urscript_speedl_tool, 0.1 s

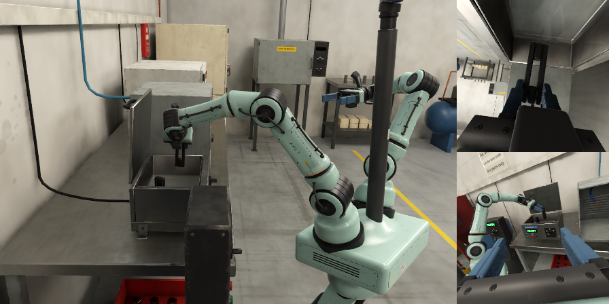R 437 285 1544, -89 7 -44, -44 9 90, 94. L -161 419 1312, -2 58 81, -100 -5 1, 34. Camera 676, 1 32 95, 100 -3 0

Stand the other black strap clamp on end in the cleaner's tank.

speedl(in_tool([0.000, 0.000, 0.000, 0.00, 0.00, 0.00]), a=5) # right
rq_move(0) # right
speedl(in_tool([0.076, 0.000, 0.104, 0.00, -0.04, -0.01]), a=5) # left
rq_move(254) # left
